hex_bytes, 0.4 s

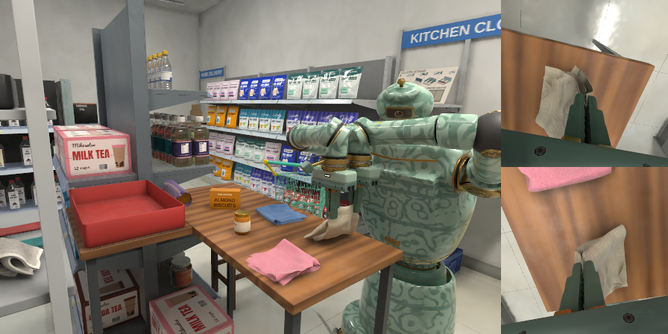R 221 280 765, 2 100 -3, -59 3 81, 2. L 301 280 818, -1 100 -7, 58 -5 -81, 3. Base. Camera 374, 0 20 98, 100 -2 0

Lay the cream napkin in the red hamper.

8036428E183B81A800FFF80C9C08E67B380A80AFE9800800800
